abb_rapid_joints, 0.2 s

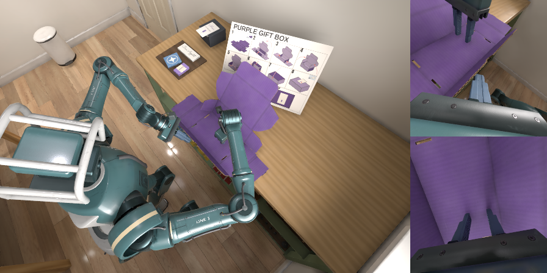R joints 87 29 -79 88 -89 93 -31, 504 -93 856, 0 13 -99, 100 0 0, 36. L joints 101 46 -100 138 -118 46 46, 362 7 888, 36 -63 -69, -87 -50 0, 0. Torso joints 249. Base. Camera 239 -406 1698, 21 41 -89, 77 -63 -11
T_ROB_R: MoveAbsJ [87.1,28.9,-79.0,87.6,-89.2,92.9,-31.3], vmax, fine, tool0;
T_ROB_R: g_MoveTo 35.8;
T_ROB_L: MoveAbsJ [101.1,45.5,-99.7,138.3,-118.1,45.9,46.4], vmax, fine, tool0;
T_ROB_L: g_MoveTo 0.0;
Set_torso [248.8];
Set_base [0.0,0.0,0.0];

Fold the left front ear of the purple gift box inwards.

T_ROB_R: MoveAbsJ [86.4,29.0,-79.5,87.6,-89.6,92.4,-31.7], vmax, fine, tool0;
T_ROB_R: g_MoveTo 36.0;
T_ROB_L: MoveAbsJ [103.3,59.2,-106.4,140.1,-106.0,34.9,22.2], vmax, fine, tool0;
T_ROB_L: g_MoveTo 0.1;
Set_torso [247.0];
